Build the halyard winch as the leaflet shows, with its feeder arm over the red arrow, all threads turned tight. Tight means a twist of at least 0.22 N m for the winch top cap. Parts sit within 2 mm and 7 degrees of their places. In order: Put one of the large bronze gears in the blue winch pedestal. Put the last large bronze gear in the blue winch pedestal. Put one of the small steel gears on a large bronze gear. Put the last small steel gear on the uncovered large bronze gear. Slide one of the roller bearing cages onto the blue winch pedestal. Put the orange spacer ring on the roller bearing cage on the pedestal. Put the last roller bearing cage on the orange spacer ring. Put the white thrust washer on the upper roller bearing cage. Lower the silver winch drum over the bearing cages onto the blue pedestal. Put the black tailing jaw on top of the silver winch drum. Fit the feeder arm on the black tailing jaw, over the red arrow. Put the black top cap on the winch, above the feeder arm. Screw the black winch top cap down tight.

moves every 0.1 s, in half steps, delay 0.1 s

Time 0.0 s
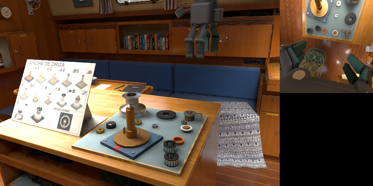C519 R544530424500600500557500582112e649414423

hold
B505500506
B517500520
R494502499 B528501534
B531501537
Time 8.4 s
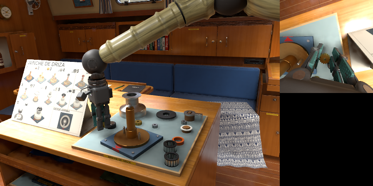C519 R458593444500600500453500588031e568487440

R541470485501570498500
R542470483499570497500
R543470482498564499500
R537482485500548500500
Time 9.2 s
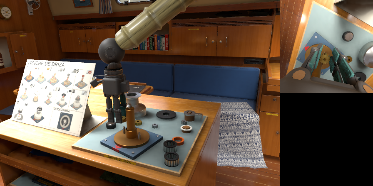C519 R473584438500600500532500595031e576465437

hold
R501498498
hold
hold
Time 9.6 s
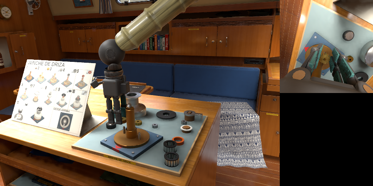C519 R474585438500600500534500594031e576465437

hold
hold
R504510497e503506508
R506520496
R505522498
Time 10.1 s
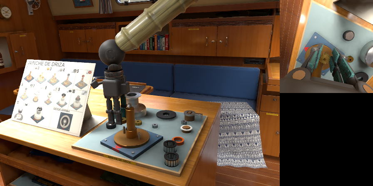C519 R474586438500600500533500594031e576466437

R501518498
R499516497
R501516498
R500520500
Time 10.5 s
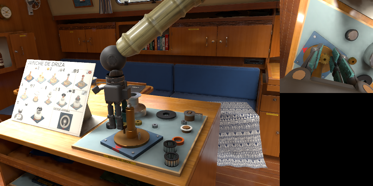C519 R474591437501600500533500594031e575468438

R500524500
R500522500
R500518500
hold
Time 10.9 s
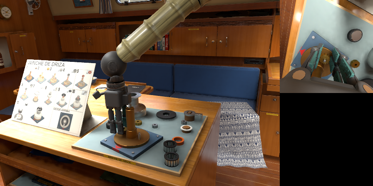C519 R474596437500600500533500594031e573471438

hold
R500502500500500500510
R500502500500500500508
hold
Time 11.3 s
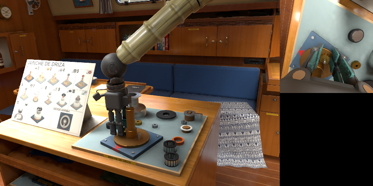C519 R474596437500600500533500594034e573471438

hold
hold
hold
R500482500
R500462500
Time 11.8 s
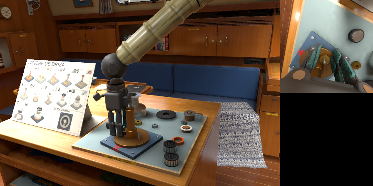C519 R474596438501600500533500594039e573470437

R499446502
R503444508500496500500e522474509
R507464539499486502500e527492530
R513492567501478503500e529510544
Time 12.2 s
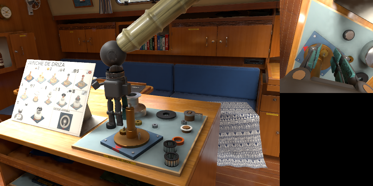C519 R475585441500600500529500596039e578466440

R527508575501470503500
R541510568500466504506
R553508559500464504500
R558510552500464504500
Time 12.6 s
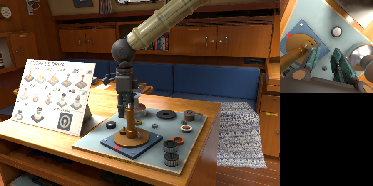C519 R483587456497600500504500600039e588467452

R555520546500470504500
R545530539501474503500e543514547
R530530524501482503500e526518533
R516528513499490502500
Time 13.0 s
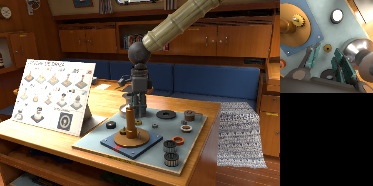C519 R493592464494600499486500599045e596468460

R507520504500494500500
R503514499
hold
hold
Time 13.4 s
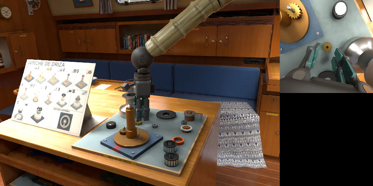C519 R494596466494600499482500598045e597471463

hold
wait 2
R499514497
R501528498
R500528500
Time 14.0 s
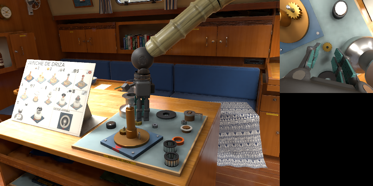C519 R494597465494600499482500598045e597471463

R500516500
R501508498
hold
hold
